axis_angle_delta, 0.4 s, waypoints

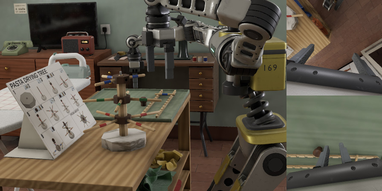R 418 -578 892, 0 0 -100, 4 -100 0, 29. L 300 345 1135, 0 0 -100, -42 91 0, 110. Base. Camera 301 1658 1391, 4 -97 -24, -100 -3 -4

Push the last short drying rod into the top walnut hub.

right position: 0.0 -0.6 -0.5; rotation: 0.03 -0.01 -1.00 2.4
left position: 0.0 0.0 0.0
base: 0.0 0.0 0.0
